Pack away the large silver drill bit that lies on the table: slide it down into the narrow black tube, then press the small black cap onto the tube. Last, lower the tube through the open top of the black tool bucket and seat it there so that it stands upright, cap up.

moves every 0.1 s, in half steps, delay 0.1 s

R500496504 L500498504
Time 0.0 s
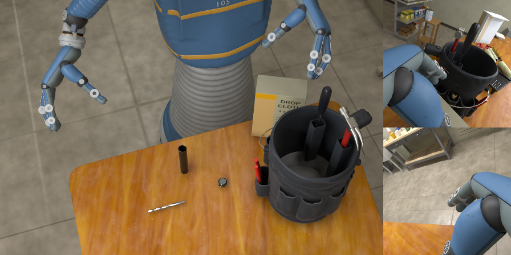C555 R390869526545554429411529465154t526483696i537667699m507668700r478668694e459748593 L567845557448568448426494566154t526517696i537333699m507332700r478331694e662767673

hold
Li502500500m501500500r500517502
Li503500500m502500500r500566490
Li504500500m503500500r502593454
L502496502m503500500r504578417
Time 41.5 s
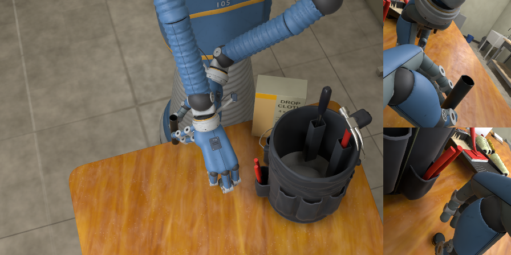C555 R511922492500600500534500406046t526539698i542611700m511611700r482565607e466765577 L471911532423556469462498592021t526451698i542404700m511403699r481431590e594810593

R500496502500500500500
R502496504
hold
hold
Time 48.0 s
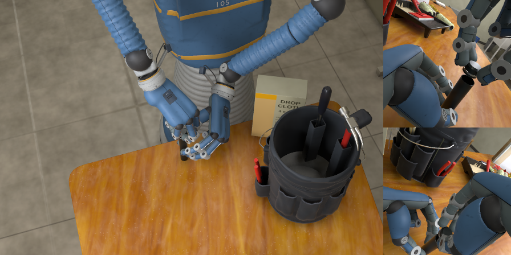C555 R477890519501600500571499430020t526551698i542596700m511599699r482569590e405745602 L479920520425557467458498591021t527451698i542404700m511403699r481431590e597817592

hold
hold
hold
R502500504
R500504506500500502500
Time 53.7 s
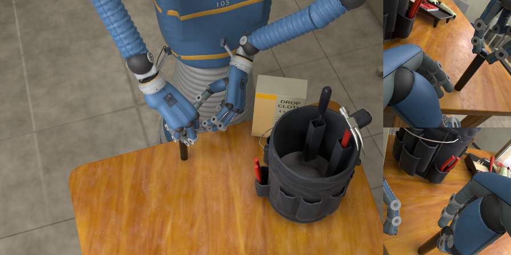C555 R477894520499600500571501430019t526552698i542594699m511599699r481569591e406747599 L494919554422558477466491594060t526468698i542382700m511382699r482435606e616811598

R506458500
R512438497496500500500
R526414491492500496500
R539392486488500495500
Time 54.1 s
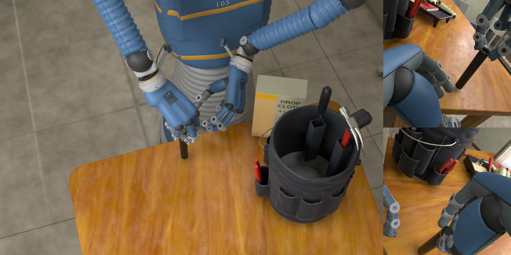C555 R477890520499600500571501430019t526552698i542594699m511599699r481569591e407745602 L493919554422558478466491594060t526468698i542382700m511382699r482435606e616811598

R553380480484500491500
R565376473480500489500
R573378469475500485500
R579382467473500485500
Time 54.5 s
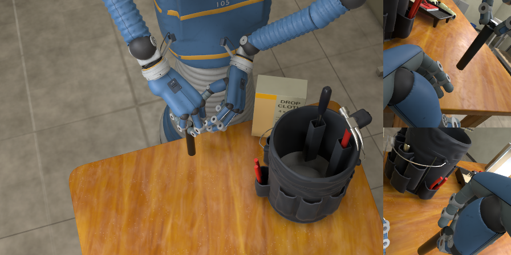C555 R484873516503600492571492430019t526552698i542594699m511599699r481569591e408739610 L493919554422558478466491594060t526468698i542382700m511382699r482435606e616811598

R581382467475500483500
R583382466475500485500
R583380468477498485500
R583380468479500487500
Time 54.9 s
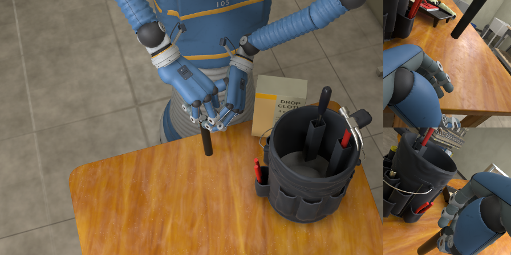C555 R497856510511597480570478432019t526552698i542594699m511599699r481569591e409737615 L493919554422558478466491594060t526468698i542382700m511382699r482435606e616811598

R583378470481500487500
R581376471484500489500
R579374475488500491500
R579372475490500492500
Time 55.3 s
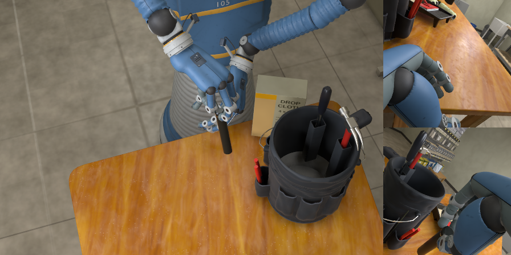C555 R509838504516594470568468434019t526552698i542594699m511599699r481569591e414734619 L493919554422558478466491594060t526468698i542382700m511382699r482435606e616811598

R579372475492500494500
R583374476492500494500
R591384476494500494500
R601400474496500492500
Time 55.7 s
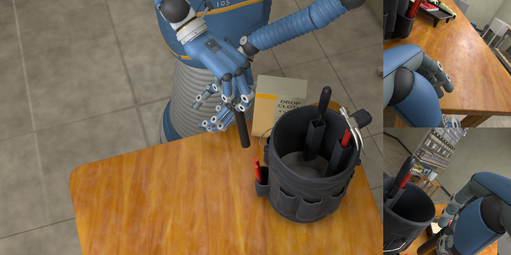C555 R521819499519593467567463436019t526552698i542594699m511599699r481569591e424730623 L493919554422558478466491594060t526468698i542382700m511382699r482435606e616811598

R611434473500500490500
R619474471504498490500
R617524471506498490500
R611564471508498490500
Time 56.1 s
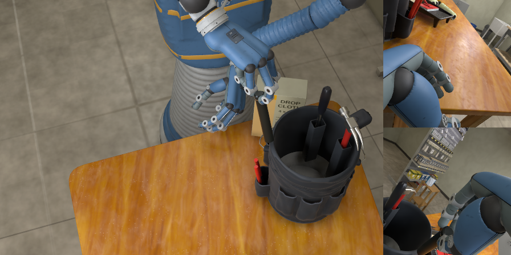C555 R537807495522592468566462436019t526552698i542594699m511599699r481569591e437730621 L494919554422558477466491594060t526468698i542382700m511382699r482435606e615811598

R599594472506500494500
R587612474506502496500
R577620473506504500500
R571626473508504504500
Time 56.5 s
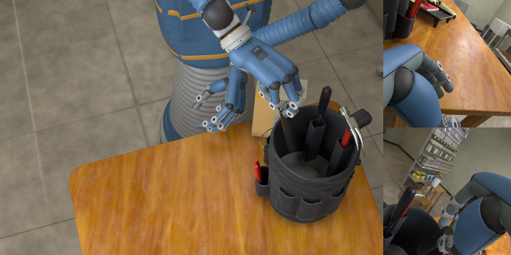C555 R553818490524593473566464434019t526552698i542594699m511599699r481569591e449735610 L494919554422558477466491594060t526468698i542382700m511382699r482435606e615811598

R567630473508504506500e603568428
R565630473510504510500e611572433
R557624478510504510500e610574443
R551612480508504512500e606574451
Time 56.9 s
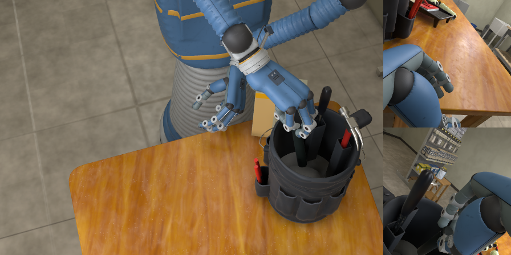C555 R564838486521595479566470431019t526552698i542594699m511599699r481569591e464743601 L494919554422558477466491594060t526468698i542382700m511382699r482435606e615811598

R543600484508504512500e598572460
R538588488508504512500e591572464
R530570493508504510500e575564469
R520552495e557552476
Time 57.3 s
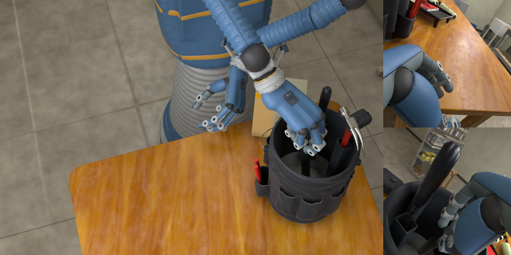C555 R571855483514598485566480428019t526552698i542594699m511599699r481569591e479753596 L494919554422558477466491594060t526468698i542382700m511382699r482435606e615811598

R510532500502502504500e537538480
Re521526483
hold
hold
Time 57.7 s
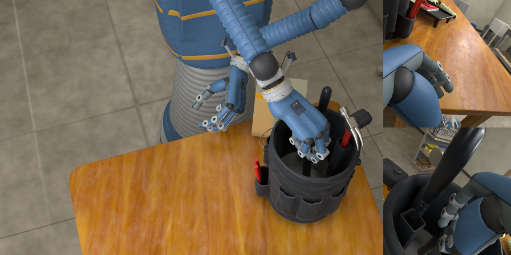C555 R574862482510599488566484427019t526552698i542594699m511599699r481569591e485757594 L494919554422558477466491594060t526468698i542382700m511382699r482435606e615811598

hold
hold
hold
hold
R496496500
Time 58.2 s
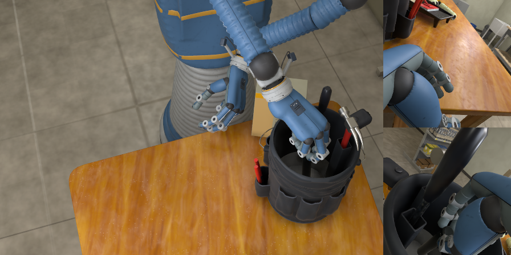C555 R574862482510599488566484427019t526552698i542594699m511599699r481569591e485757595 L494919554422558478466491594060t526468698i542382700m511382699r482435606e615811598

R494496500
hold
hold
hold
hold
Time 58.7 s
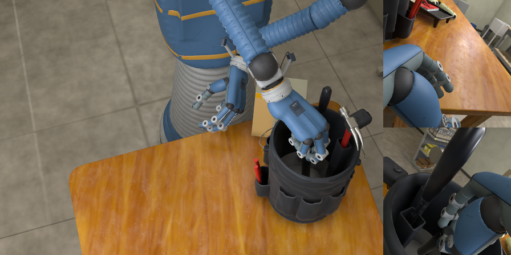C555 R574862482510599488566484427019t526552698i542594699m511599699r481569591e485757594 L494919554422558478466491594060t526468698i542382700m511382699r482435606e615811598

R504504502502500502500
R510512500504500504500
R520530497508502506500
R526544493510502510500
R532554493512504511500
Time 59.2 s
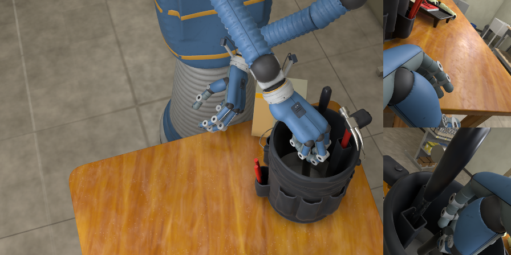C555 R575864481509599490566486426019t526552698i542594699m511599699r481569591e488760593 L494919554422558477466491594060t526468698i542382700m511382699r482435606e615811598

R532558493510502512500
R528562497508502510500e544582460
R520564499504502506500e524572455
R512564499502502504500e510564456
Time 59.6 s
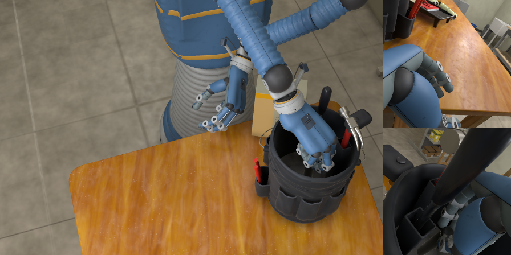C555 R579874480502600497566496425019t526552698i542594699m511599699r481569591e497770590 L494919554422558477466491594060t526468698i542382700m511382699r482435606e615811598

R504564500
R500560500
R498556502
R498544504
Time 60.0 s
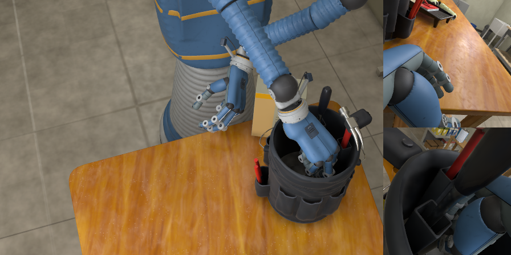C555 R581884480500600499565499424019t526552698i542594699m511599699r481569591e498776586 L494919554422558477466491594060t526468698i542382700m511382699r482435606e615811598

R498532504
R498520504
R498516504
R498512504
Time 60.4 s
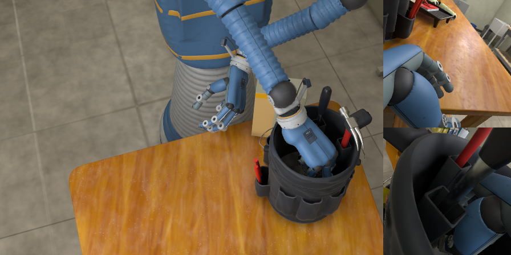C555 R581891480500600498565499424019t526552698i542594699m511599699r481569591e498778585 L494919554422558477466491594060t526468698i542382700m511382699r482435606e615811598

R498508502
hold
R496500502
hold
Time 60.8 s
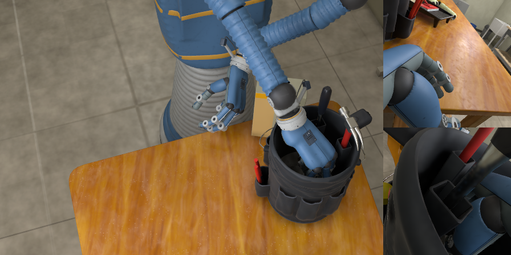C555 R581893480500600498565498424019t526552698i542594699m511599699r481569591e499780584 L494919554422558478466491594060t526468698i542382700m511382699r482435606e615811598

hold
hold
Ri498493498m500490496r500500499
R498500502
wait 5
R498496504
hold
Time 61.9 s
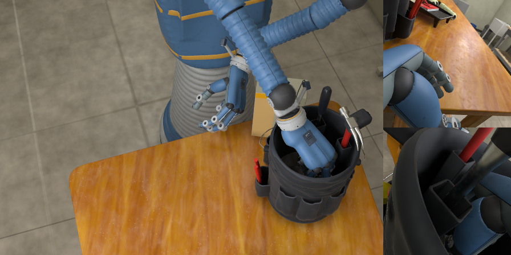C555 R581893480500600498565498424019t526552698i541594699m511599699r481569590e499780584 L494919554422558478466491594060t526468698i542382700m511382699r482435606e615811598

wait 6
Rt500511497i499495498m500493497
Rt500503499i500499499m500498499
Rt500499500i500501500m500501500
Rt500498500i500502500m500502500
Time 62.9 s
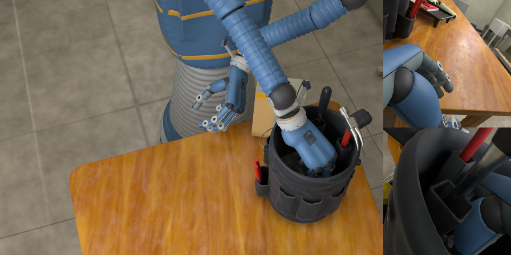C555 R581893480500600498565498424021t526551698i542595699m511600699r481569590e499780584 L494919554422558478466491594060t526468698i542382700m511382699r482435606e615811598

Rt500497500i500504500m500503500
Rt500496500i500506500m500504500r500500501
Rt500490500i500512501m500510500r500498507
Rt500493500m500506500r501496510
Rr501496511
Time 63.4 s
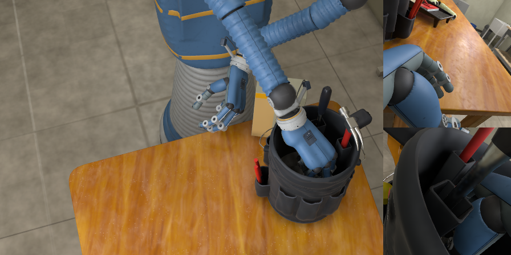C555 R581893480500600498565498424033t526545698i542602699m511606699r481568592e499780584 L494919554422558478466491594060t526468698i542382700m511382699r482435606e615811598

Rr500499508
Rr500500506
hold
Rr500500502
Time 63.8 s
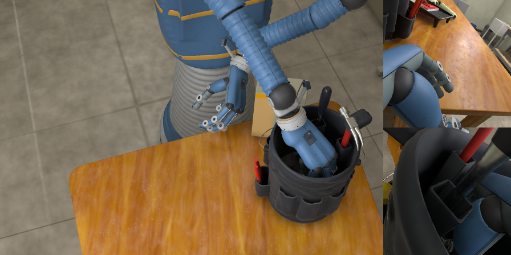C555 R581893480500600498565499424043t526541698i542609700m511609699r482565604e499780584 L494919554422558478466491594060t526468698i542382700m511382699r482435606e615811598

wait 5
R496494502
R496488502
R496476502
R496460504
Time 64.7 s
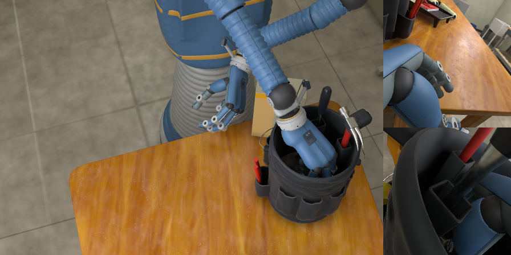C555 R581892480500600498565498424043t526540698i542609700m511609699r482565606e499779584 L494919554422558478466491594060t526468698i542382700m511382699r482435606e615811598

R496446504500500498500
R494434504498500496500
R492422502496500494500
R486406503490502490500
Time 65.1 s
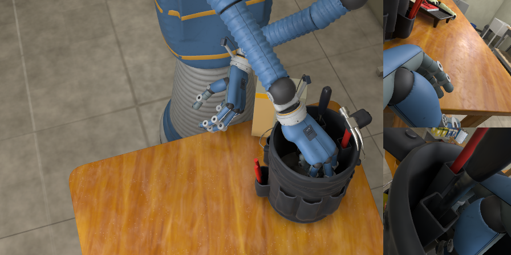C555 R581885480501600498565497424043t526540698i542609700m511609699r482565606e497776586 L494919554422558478466491594060t526468698i542382700m511382699r482435606e615811598

R480390503483502485500
R472382503475504477500
R466384507471504471500
R460394512467504467500
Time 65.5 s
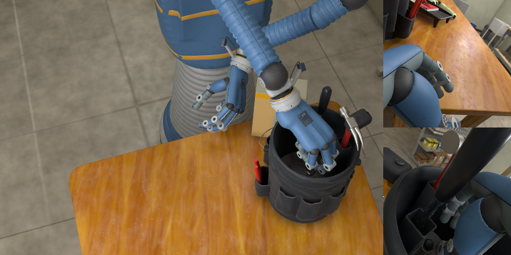C555 R579869479510599487563484424043t526540698i542609700m511609699r482565606e491765590 L494919554422558478466491594060t526468698i542382700m511382699r482435606e615811598

R459400520465504465500
R459402532465502465500
R460400548465500467500
R459396568467498469500
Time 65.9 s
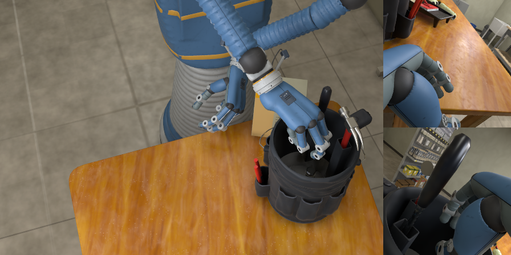C555 R574853481527590467556457429043t526540698i542609700m511609699r482565606e473752594 L494919554422558478466491594060t526468698i542382700m511382699r482435606e616811598

R456396584469494473500
R450402594469494475500
R444408598469494475500
R436418601469496473500
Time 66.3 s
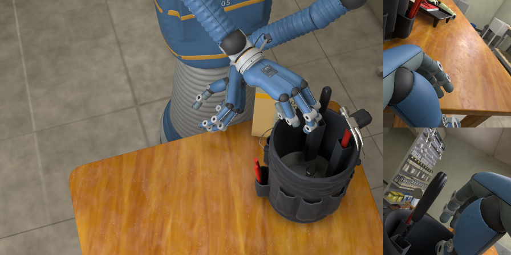C555 R567837492541577450548436441043t526540698i542609700m511609699r482565606e453744596 L494919554422558478466491594060t526468698i542382700m511382699r482435606e616811598

R434424599471496473500e390496501
R434434593473496475500
R441442581475496479500
R457456562481496485500
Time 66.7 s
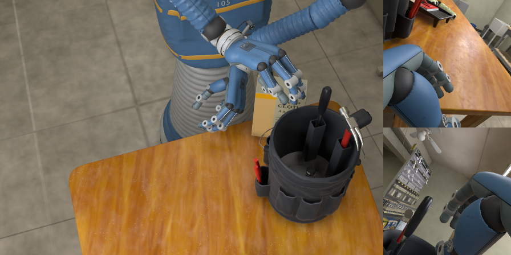C555 R557824506551560438538420454043t526540698i542609700m511609699r482565606e437741599 L494919554422558478466491594060t526468698i542382700m511382699r482435606e616811598

R472470543488496491500
R487482525
R497492512498498498500
hold
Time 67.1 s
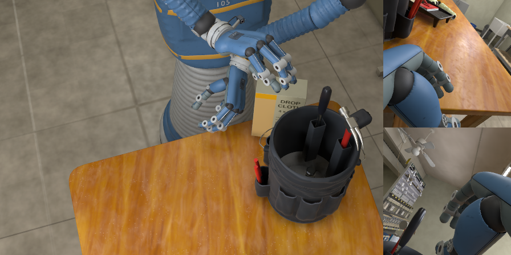C555 R552819513555552435534414461043t526540698i542609700m511609699r482565606e429741600 L493919554422558478466491594060t526468698i542382700m511382699r482435606e616811598

hold
hold
hold
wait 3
R506498504
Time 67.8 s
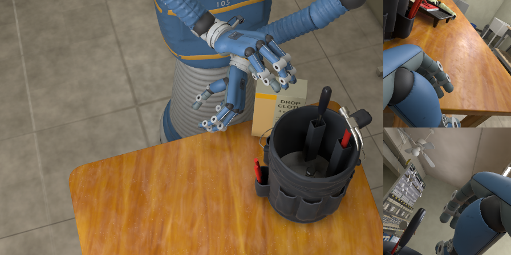C555 R552819513556552435534414461043t526540698i542609700m511609699r482565606e428741600 L493919554422558478466491594060t526468698i542382700m511382699r482435606e615811598

hold
hold
hold
hold
hold
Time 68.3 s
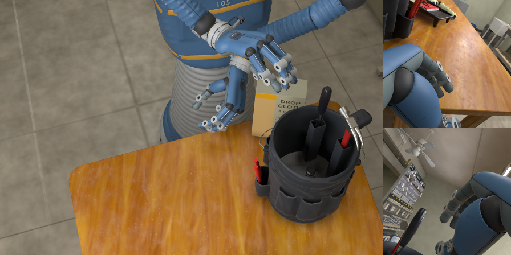C555 R553819513556552435534414461043t526540698i542609700m511609699r482565606e429741600 L494919554422558478466491594060t526468698i542382700m511382699r482435606e615811598

hold
hold
hold
hold
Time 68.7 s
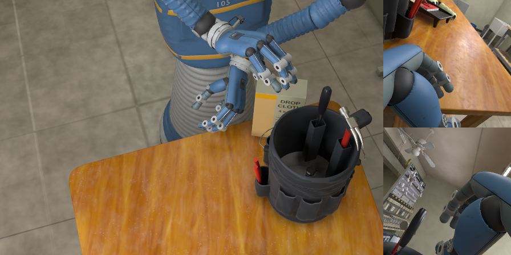C555 R553819513556552435534414461043t526540698i542609700m511609699r482565606e429741600 L494919554422558478466491594060t526468698i542382700m511382699r482435606e615811598

hold
hold
